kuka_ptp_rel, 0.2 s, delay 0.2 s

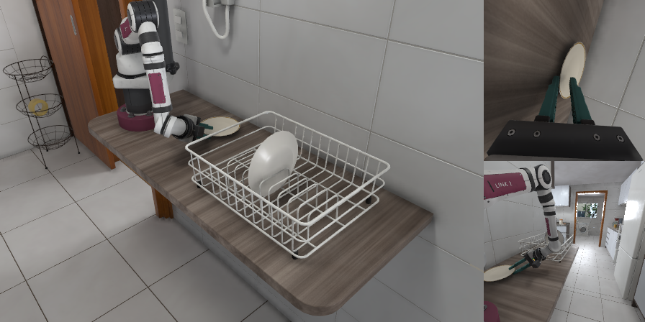R joints -29 59 110 26 78 -102, 124 256 904, -78 35 -52, -47 21 86, 20. Camera 1248 443 1523, -84 -6 -54, -6 100 -1

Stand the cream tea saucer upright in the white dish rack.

GRIP(0.0)
